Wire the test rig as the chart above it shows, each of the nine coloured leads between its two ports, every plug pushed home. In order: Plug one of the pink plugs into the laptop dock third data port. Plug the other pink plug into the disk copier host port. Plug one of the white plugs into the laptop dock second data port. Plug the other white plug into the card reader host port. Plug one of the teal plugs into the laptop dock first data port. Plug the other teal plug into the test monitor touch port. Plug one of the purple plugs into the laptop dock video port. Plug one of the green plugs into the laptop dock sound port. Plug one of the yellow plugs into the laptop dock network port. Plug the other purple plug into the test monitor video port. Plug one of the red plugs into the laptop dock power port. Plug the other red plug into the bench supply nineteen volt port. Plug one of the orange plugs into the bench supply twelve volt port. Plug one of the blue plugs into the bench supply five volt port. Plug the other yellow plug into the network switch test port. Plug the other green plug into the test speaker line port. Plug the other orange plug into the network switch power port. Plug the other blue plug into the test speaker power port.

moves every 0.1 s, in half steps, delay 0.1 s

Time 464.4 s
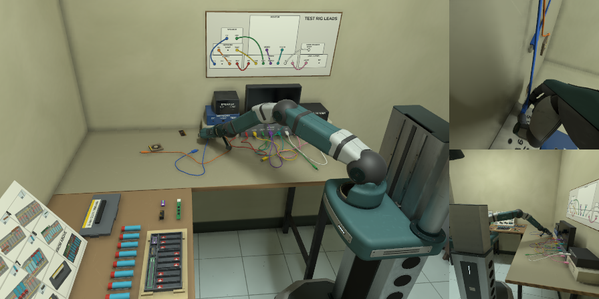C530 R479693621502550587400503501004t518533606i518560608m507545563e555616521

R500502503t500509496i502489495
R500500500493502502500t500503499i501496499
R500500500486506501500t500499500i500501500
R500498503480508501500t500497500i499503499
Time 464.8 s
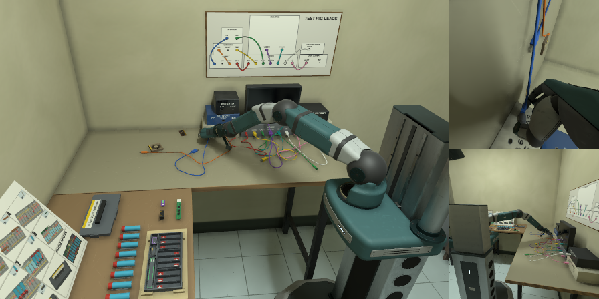C530 R479694621503551586400503501004t518533606i519560608m507545563e555616521

R500498503482508503500t500495501i499504499
R500498500487506502500
Rt500499500
Ri500501500m500499505
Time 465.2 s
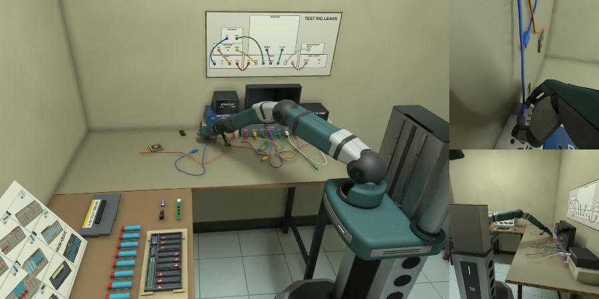C530 R480694622506561579400502506011t518529607i518563607m507545563e555616521

Rm500500506
Rm500500506
Rm500500506
hold
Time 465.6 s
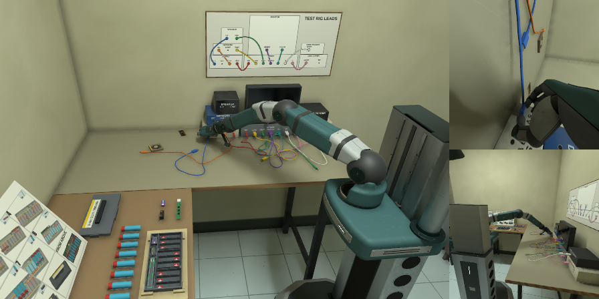C530 R480694621506561579400502506010t518529606i518564607m507545569e555616521

R499500499m500499504
hold
hold
hold
R501502490
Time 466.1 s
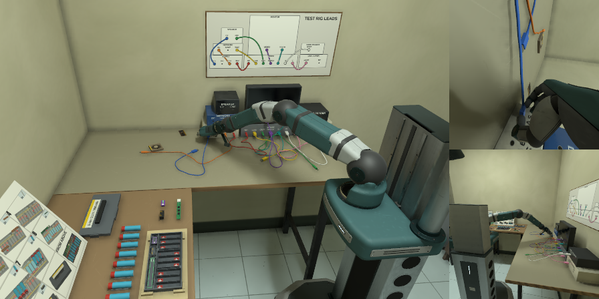C530 R479694621506561579400502506010t518529606i518564607m507544574e555616521

R500502479500498500500
R501502472
R503504473500498500500
hold
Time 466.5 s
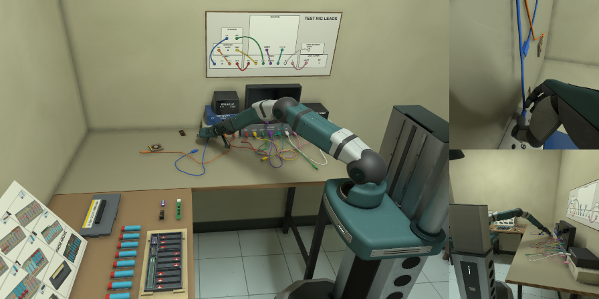C530 R479694617505561579400502505010t518529606i518564607m507544574e555613520

R500502494
hold
Rt500505500i501495500
hold
hold
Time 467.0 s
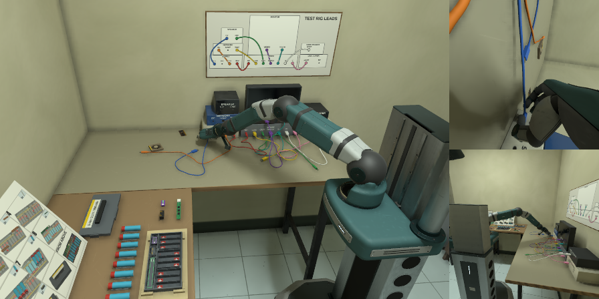C530 R479695616504561579400502504007t518531606i518562608m507544574e555611519

Ri500496500
Rt500501500
Rt500498500i499500500
Rt500502499i500497499m500500499
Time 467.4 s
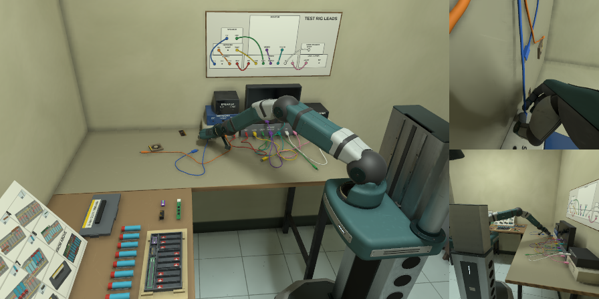C530 R479695616504561579400502504002t518534606i518558608m507544574e555611519

Rt500502500i500499500m500500501
Rt500502499i501497499m499500500
Rt500506497i501494497m500500497
R503500503t499500500i500499500m499500500
R506504508500502500500t499500501i499502501m500500501
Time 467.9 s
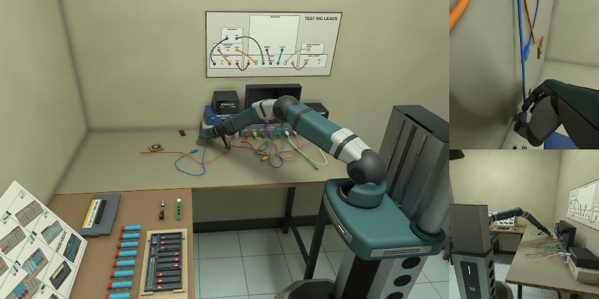C530 R479695616504561579400502504000t518537605i519555606m506544573e555611519

R508504512t500499502i499504502
R507504514500502500500
R504498514i499503502
hold
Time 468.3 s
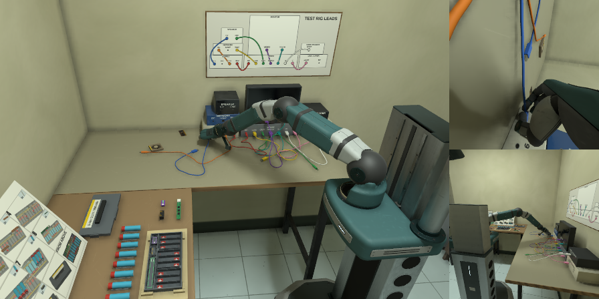C530 R480696617505562579400502505000t518537606i519556606m506544574e555612520

R502498510i499503503
hold
Ri499504504
hold
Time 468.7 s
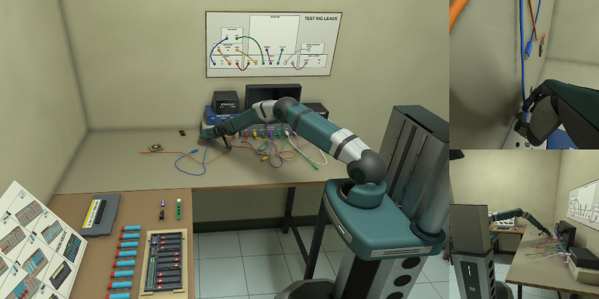C530 R481696617505561579400502505000t518536607i519556606m506544574e555613520

R500498503
R500498497t500495500i498510504
R497498497t500492500i498514503
R499498499500500500500i498515501
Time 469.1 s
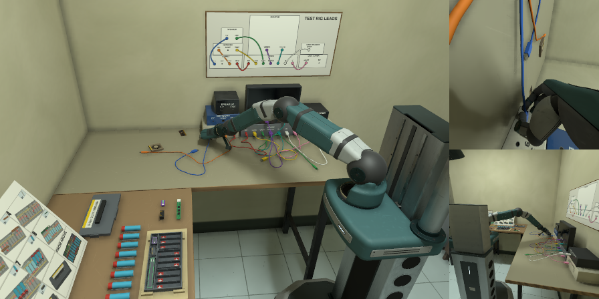C530 R481695617505561579400502505000t518536607i518558608m506544574e555612520

Ri498511500
R500498500i500499499
R497484495i501494499
R493466483497500500500t499495500i500498498
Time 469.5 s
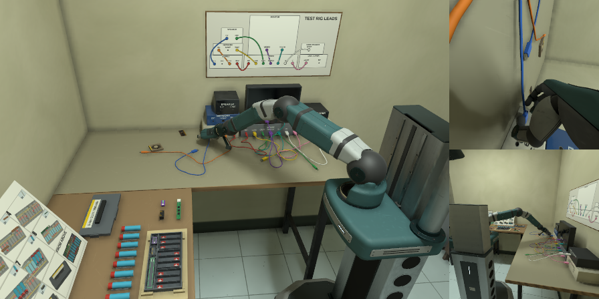C530 R481695617505561579400502505014t518529607i516572609m506544574e555612520

R502448464489504504500i500501499
R512438444478510507500
R524436428468516509500
R528436418461520511500
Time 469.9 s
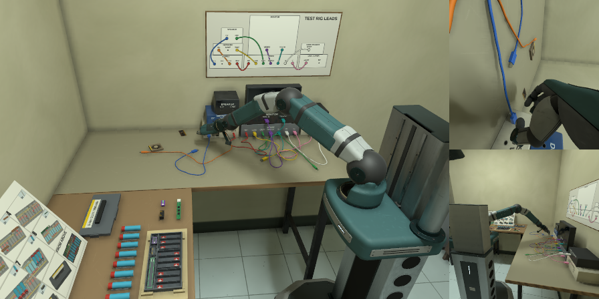C530 R481686610505567574400499507018t517524607i517570608m506544574e556600516

R530436415460522510500
R529438416461522508500
R525448429465520506500
R519462445473518503500
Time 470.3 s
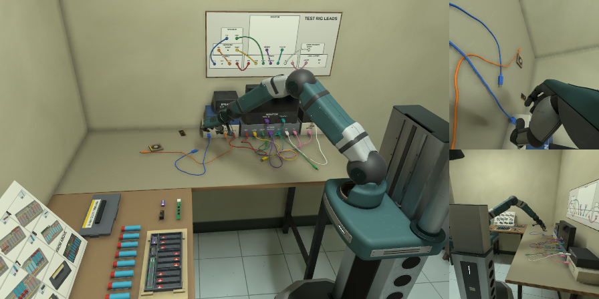C530 R487674592508584553403496522018t517524607i517570608m506544574e562581507

R512478468483510501500
hold
hold
hold
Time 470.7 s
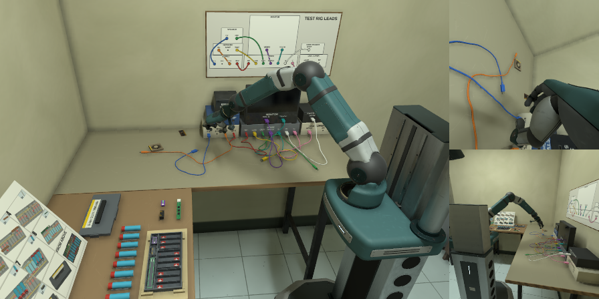C530 R490669584511591541405497530018t517524607i517570608m506544574e565575502

hold
R510500498485520508500t500496500i500505500
R521500497467542516500t498488507i498515510
R534500498452564524500t498484513i499514513
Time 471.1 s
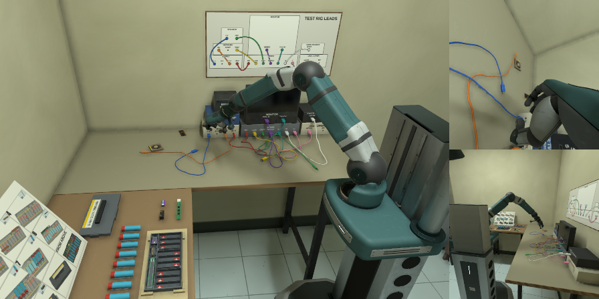C530 R490669584511592537406497535019t517523607i517571608m506544574e565575503

R541502496445576529500t498487512i499509510
R545502494442586529500t498493507i500505504
R546502493444588528500t500498502
R545502494446592525500t500499501i500502501
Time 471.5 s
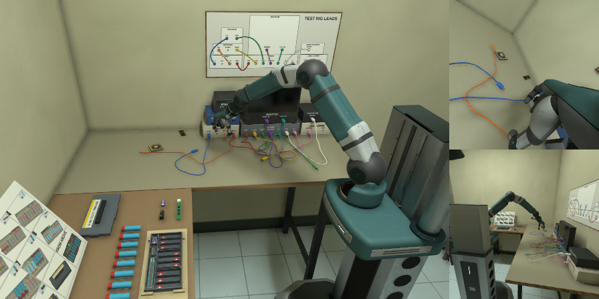C530 R497670581501600498436502577042t515507620i515585620m506544574e569574504

R546502493449594522500t501499500
R546500493453594520500
R545500492456596517500
R546502493457598515500
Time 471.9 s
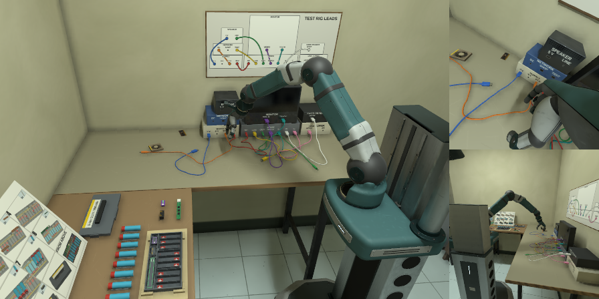C530 R505670578473592471493528596044t515506620i515587621m506544574e572572504

R543502493460600512500
R545502492462602509500
R545500492463602505500
R545500492466602502500
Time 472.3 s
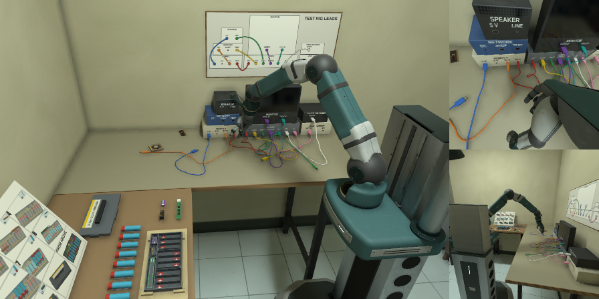C530 R513670577443579477550555567044t515506620i515587621m506544574e575570504

R542500492469604499500
R542502492471604493500
R543504490471602488500
R552514490467598477500
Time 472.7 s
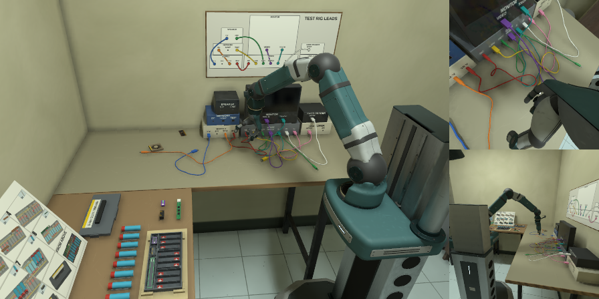C530 R522670576436577505577564504044t515506620i515587621m506544574e577569504

R563526489460590464500
R573546490447568451500
R579562489437542447500
R569562492439522457500
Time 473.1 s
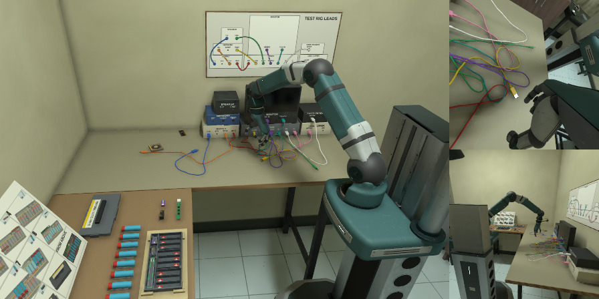C530 R536675574464592514572537441044t515506620i515587621m506544574e574578512

R552548493451512470500
R528528493474506485500
R508512497
R499502499499500499500
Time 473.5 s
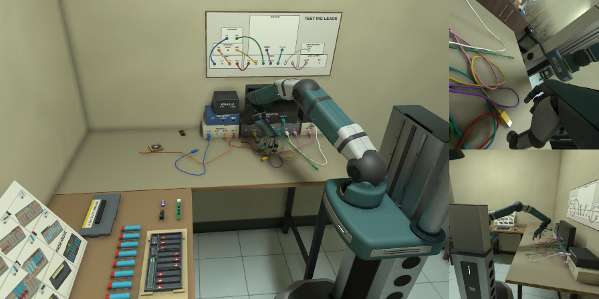C530 R548685571486598485568498427044t515506620i515587621m506544574e572598525

hold
hold
R492516515512500508500
R483530528523500513500
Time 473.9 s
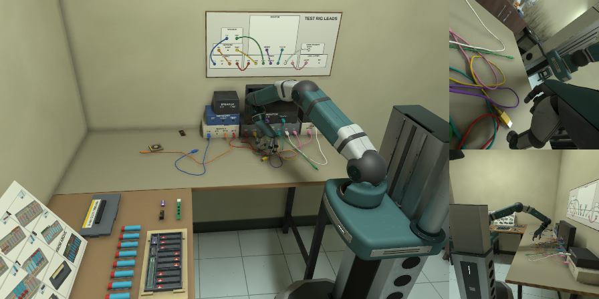C530 R548685571487598484568497427044t515506620i515587621m506544574e571598526

R483540528523502513500
R488540519517502507500
R495536509
R500526500
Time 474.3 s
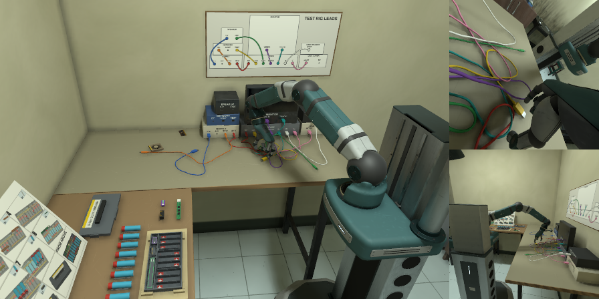C530 R545693576480598498567512427044t515506620i515587621m506544574e571598525

R505514491
R510504485
R519498479
R521492476i499503500
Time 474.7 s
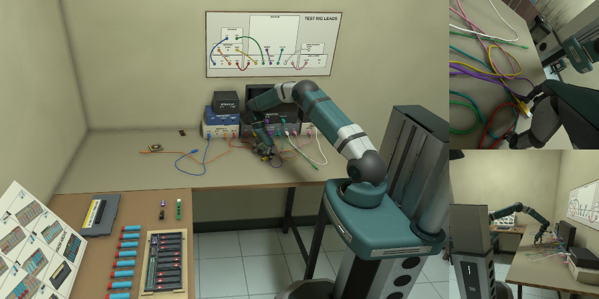C530 R545696575480598499567513427043t515506620i515585621m506544574e571598525

R512474487
R500458500499502499500i500501500
R505470494487506488500
R519494479472510478500
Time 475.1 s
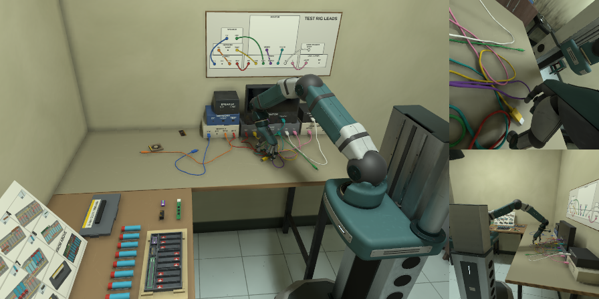C530 R548691573480598499567513427045t515506620i515588621m506544574e573592523

R524516476469512475500
R520526480475510477500
R511530488485506487500
R503528497
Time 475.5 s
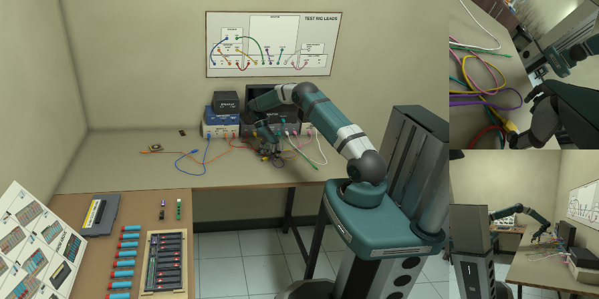C530 R552692568494598482561490422045t515506620i515588621m506544574e572602527

R495518506499500499500
R489506512
R481500521t499499501
R479492527500498500500t498498501
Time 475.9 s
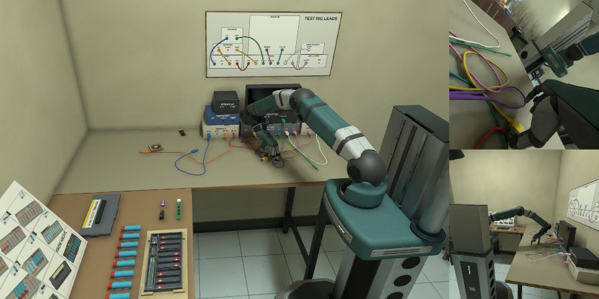C530 R552696569496598480560486422043t515508620i515588621m506544574e571608529

R490474515t500498500
R500460497501498501500t500501498i500495494
R489466485510494509500t502510489i501488486
R472484480516488515500t502512486i501489487
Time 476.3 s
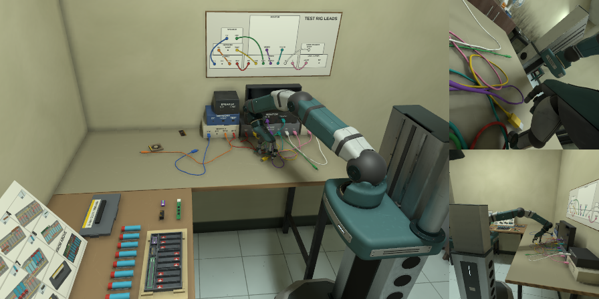C530 R550691571496598480561486422044t514507620i515586620m506544574e570609529

R475496486513490512500t501510488i501490492
Rt501508494i501491498
Ri501495500
Rt501508500i500495500
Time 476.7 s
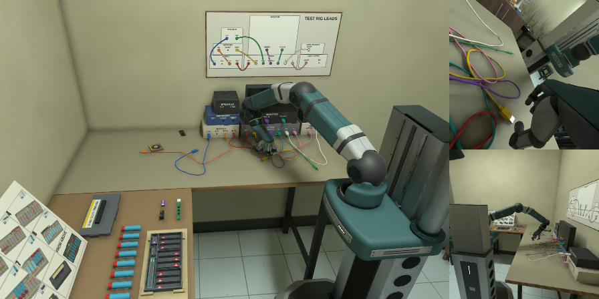C530 R545690569490599488566497425023t516520607i517572608m506544574e569600525

Rt500499500i500499500
Rt500500499i501496498m500500498
R500500500t500501500i500498500m500500501
Rm500500501
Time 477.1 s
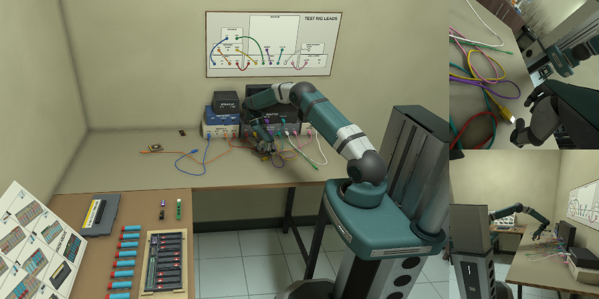C530 R545690569490599488566497425018t517523606i517568607m506544574e569600525

Rt501504500m500500501
R500502500t500502499i500497499
R507524507500502500500t501502500i500499500
R515550513500506500500t500501499i500497499m500500499
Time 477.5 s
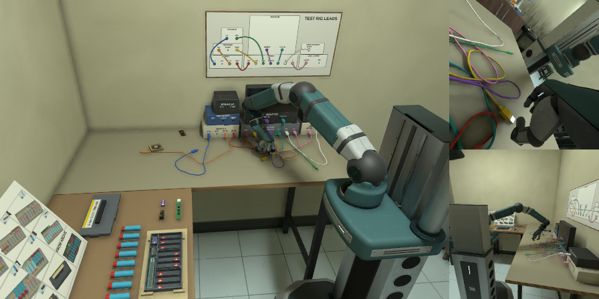C530 R545690569490599488566497425013t517527606i517566608m506544574e569600525

R515558513t500501501i500501501m500500501
R507550507m500500501
R501530501
R500512500
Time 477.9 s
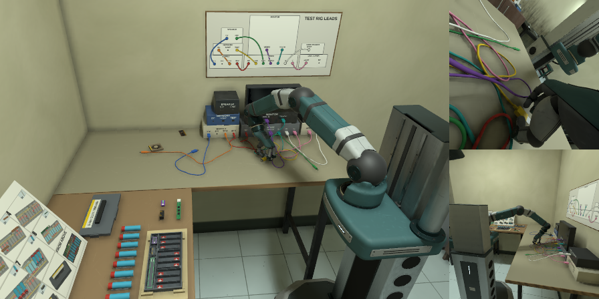C530 R548700571490599488564497423012t517528607i518566608m506543575e570607528

Rm500500499
Rt501500500
hold
R500502500t501500499
R500498500t501505499i500495500
hold
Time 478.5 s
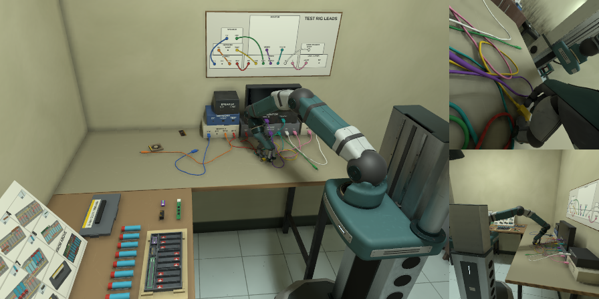C530 R548701571490599488564498423012t517528606i518566608m506543574e570607528

R500498500t501504500i501495500
Ri501495500
Rt500501500i501495500
Rt500499500i500499499
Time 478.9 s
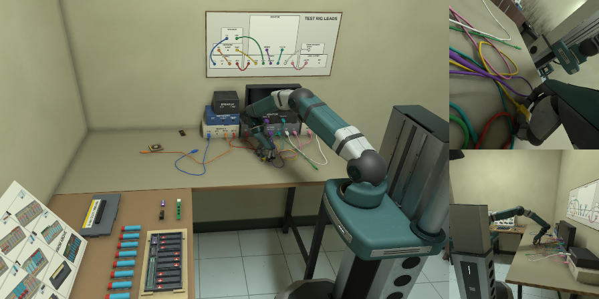C530 R548700571490599488564497423005t518532606i518560608m506543574e570607528

Rt500501499i500497498
Rt500504499i500496498m500500497
hold
Rm500500497
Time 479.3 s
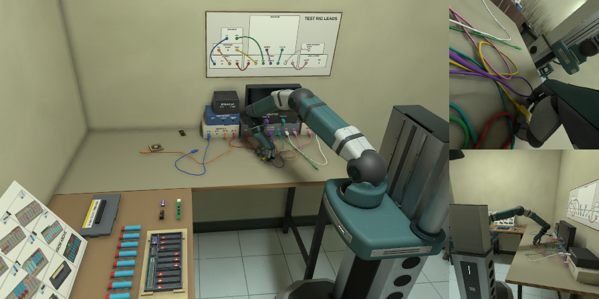C530 R548700571490599488564497423004t518532606i518559608m506543572e570607528

Ri501496498m500500497
Ri501495498m500500497
Rm500500497
R500498500t501504498i501494498m500500497
R500480500t501508496i502491496m500500497
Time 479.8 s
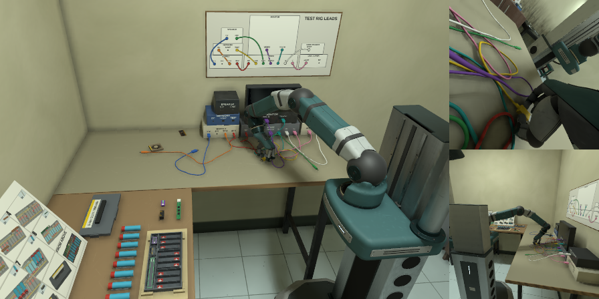C530 R548700571490599488564497423003t518533607i518559608m506543568e570607528

R499460499502496504500t501510495i502489494
R491454495505472528500t501511495m500501498
R485462492510442552500m500501498
R481472488515420564500i502489494m500501498
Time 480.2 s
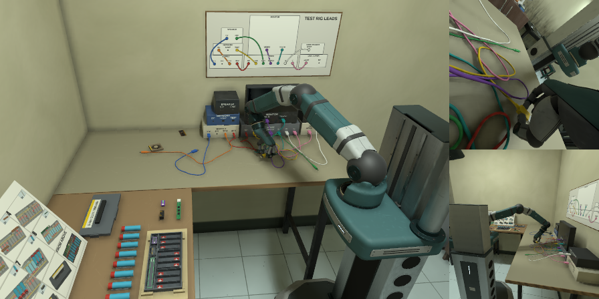C530 R547694571483598488570503428003t518533607i518558609m506544565e571600526

R478478489519408563500
R475484489525402557500
R475486489529398549500
R474490487532396542500
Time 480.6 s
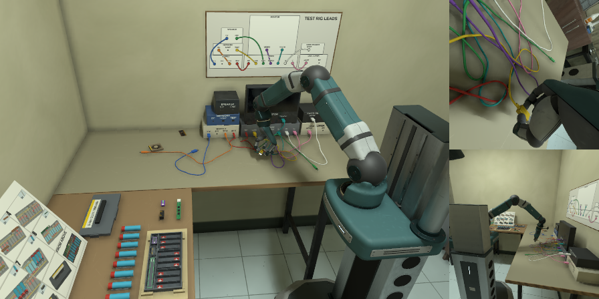C530 R541689569452585479588545483004t518533607i518558609m506545563e576581516

R471494485535394533500
R465498482538392526500
R463500481542392519500
R462504480543394512500
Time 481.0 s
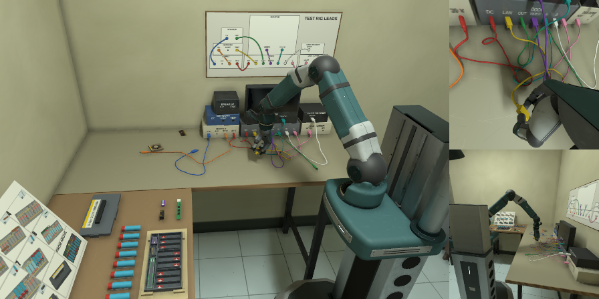C530 R535688565454580462558560555004t518533607i518558609m506545563e579571508

R457506476546394506500
R453508475550394501500
R453512472554396497500
R451512470558398492500
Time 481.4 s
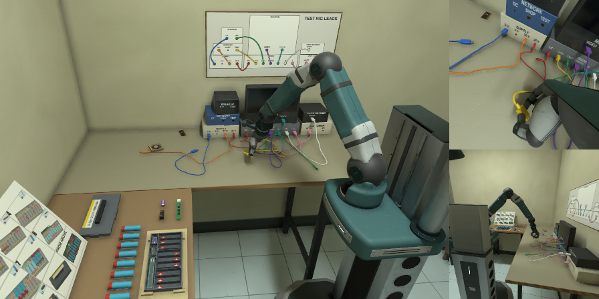C530 R528690561480591464496536593004t518533607i518558609m506545563e577568503

R453514469557404489500
R471520485553422488500
R495530503542446489500
R517534520525476493500
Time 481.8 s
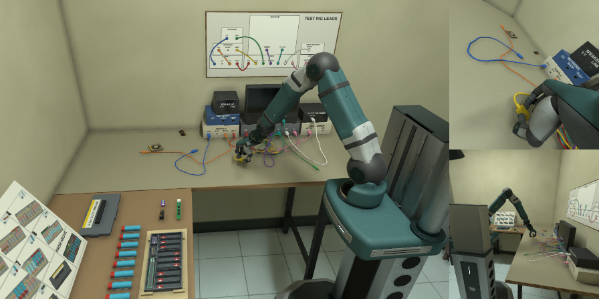C530 R521693557502600496438504578004t519533607i518558609m506545563e574568499

R527532527510498498500
R530524526501508501500
R527516524500508500500
R518508516
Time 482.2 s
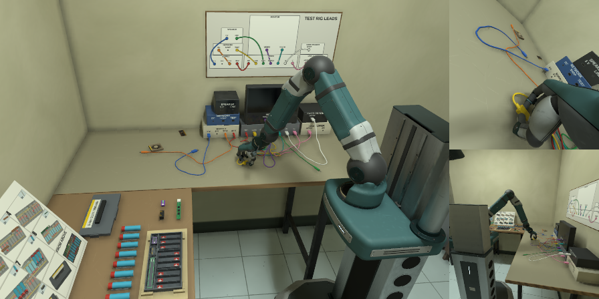C530 R526699562504600508431497573004t518533607i518558609m506545563e573571504

R507502507500502500500
hold
hold
R500502500508488494500
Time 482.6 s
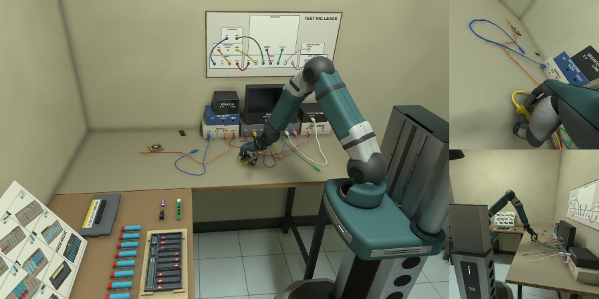C530 R528700564505600508433497574004t518533607i518558609m506545563e573572505

R500502500516474488500t500509496i502491495
R499502499524462481500t500507497i501492496
R499500499530456478500
R497500497535454478500t500506497i501493496
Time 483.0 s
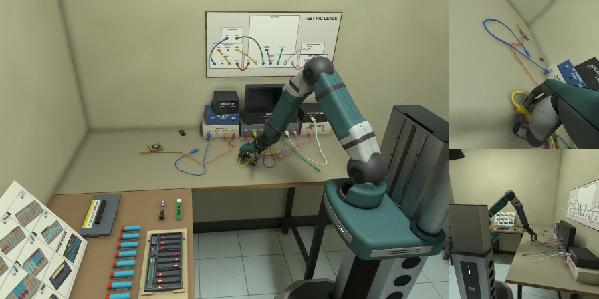C530 R528700565510598519422496563004t518533607i519558609m506545563e573572505

R497500497540454479500
R499502499544458480500t500505498i501494497
R500504497547460483500
R500504497550464486500
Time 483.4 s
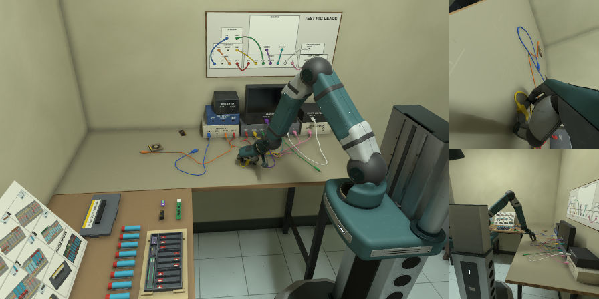C530 R528700566514586549406496533004t518533607i519558609m506545563e571573505

R500502497552468490500
R501502499548476494500
R501502499539482495500
R500502500524490497500
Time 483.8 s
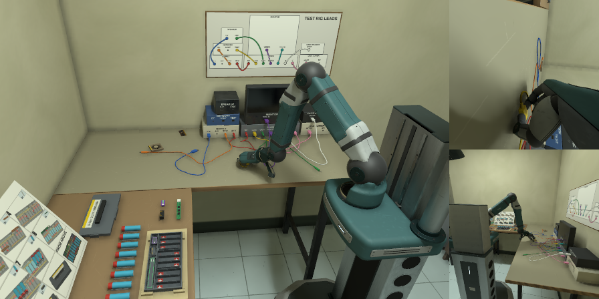C530 R527699566506563577401497510004t518533607i518558609m506545563e567578508

Rm500500501
hold
Rt500504498
hold
hold
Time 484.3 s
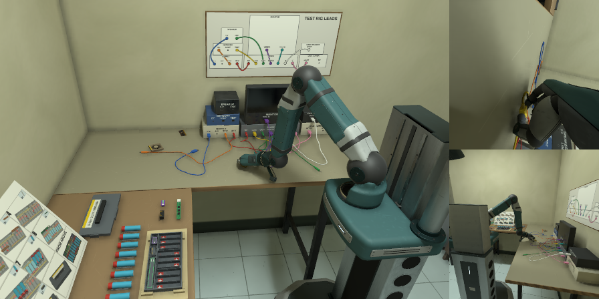C530 R527699567504555584400497506004t518533607i518558609m506545564e566581509

Rt500506497i501493497
R500496500t501511494i503488493m500500501
R500476500t502517490i504483489
R496452504t502518490i503482489m500500499
R480434520497500500500
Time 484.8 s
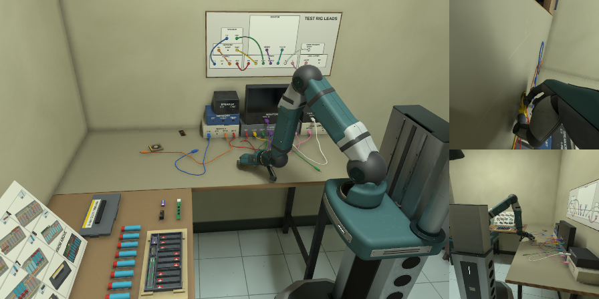C530 R527697567504555584400497506003t518533607i521558609m506545565e567579508

R460426536492502501500
R442426553487502502500
R436426561487504502500
R441436555489502501500
